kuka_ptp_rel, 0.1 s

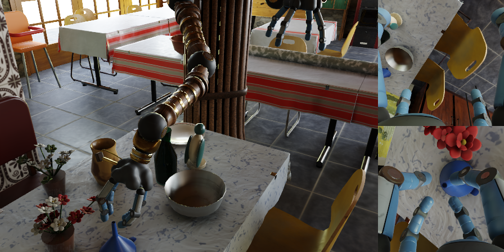R joints -5 62 70 48 110 58 30, 892 -600 149, 22 -45 -87, -38 78 -50, 50, tips 0 -35 179, 34 0 178, 0 34 178, -34 0 178. L joints 43 97 -70 121 -72 99 -156, 534 100 547, -2 -9 -100, -53 84 -6, 195, tips 0 110 179, 110 0 179, 0 -110 179, -110 0 179. Torso joints 420. Camera 1661 -555 816, -87 20 -45, 22 98 0

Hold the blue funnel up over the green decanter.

R: GRIP(50.0)
